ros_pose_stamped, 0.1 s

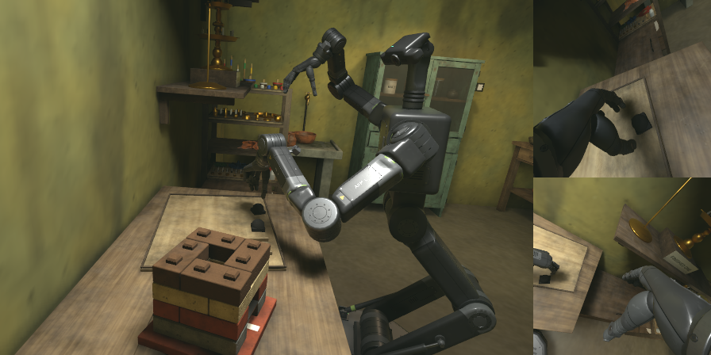R 406 -164 1240, 0 0 -100, 100 0 0, 96, tips 15 -12 123, 21 106 124, 4 106 125, -13 107 122, -28 104 102. L 483 95 898, 0 0 -100, -62 79 1, 64, tips 15 -7 124, 24 -86 125, 6 -86 125, -10 -40 66, -21 -39 59. Base. Camera 225 1210 1324, 19 -93 -31, -97 -23 8
right_pose: {position: {x: 0.4064, y: -0.1640, z: 1.2399}, orientation: {x: -0.707, y: -0.707, z: 0.001, w: 0.000}}
right_gripper: {position: 0.0960}
right_thumb: {thumb_x: 0.0150, thumb_y: -0.0120, thumb_z: 0.1231}
right_index: {index_x: 0.0211, index_y: 0.1056, index_z: 0.1242}
right_middle: {middle_x: 0.0040, middle_y: 0.1063, middle_z: 0.1253}
right_ring: {ring_x: -0.0125, ring_y: 0.1067, ring_z: 0.1216}
right_little: {little_x: -0.0281, little_y: 0.1044, little_z: 0.1022}
left_pose: {position: {x: 0.4828, y: 0.0947, z: 0.8984}, orientation: {x: 0.327, y: -0.945, z: -0.003, w: 0.001}}
left_gripper: {position: 0.0641}
left_thumb: {thumb_x: 0.0150, thumb_y: -0.0071, thumb_z: 0.1242}
left_index: {index_x: 0.0241, index_y: -0.0860, index_z: 0.1252}
left_middle: {middle_x: 0.0064, middle_y: -0.0865, middle_z: 0.1249}
left_ring: {ring_x: -0.0103, ring_y: -0.0404, ring_z: 0.0658}
left_little: {little_x: -0.0212, little_y: -0.0393, little_z: 0.0593}
base: {forward: 0.0000, left: 0.0000, turn_left: 0.000}

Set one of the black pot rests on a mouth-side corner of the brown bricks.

right_pose: {position: {x: 0.4062, y: -0.1640, z: 1.2401}, orientation: {x: -0.707, y: -0.707, z: 0.001, w: 0.000}}
right_thumb: {thumb_x: 0.0149, thumb_y: -0.0120, thumb_z: 0.1231}
left_pose: {position: {x: 0.4821, y: 0.0799, z: 0.8883}, orientation: {x: 0.318, y: -0.948, z: 0.001, w: -0.002}}
left_gripper: {position: 0.0644}
left_thumb: {thumb_x: 0.0146, thumb_y: -0.0070, thumb_z: 0.1242}
left_index: {index_x: 0.0241, index_y: -0.0858, index_z: 0.1252}
left_little: {little_x: -0.0214, little_y: -0.0393, little_z: 0.0587}
base: {forward: 0.0000, left: -0.0001, turn_left: 0.000}
